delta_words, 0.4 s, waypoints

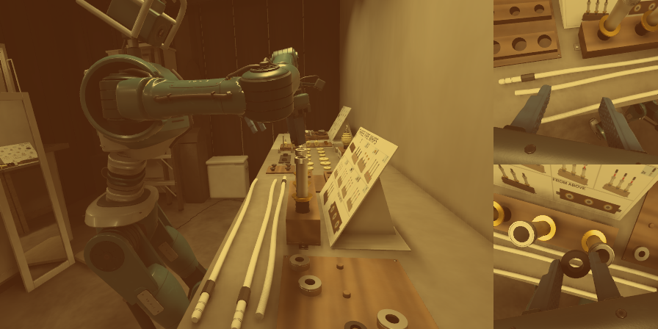R 135 120 796, 14 99 5, 32 0 -95, 33. L 40 124 1164, 41 87 -26, -53 -1 -85, 60. Base. Camera 388, -2 23 97, 100 7 0

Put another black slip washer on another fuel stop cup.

R left 10 down 7 away 68 tipright 1 close 33 L right 0 tipaway 0 B500500500
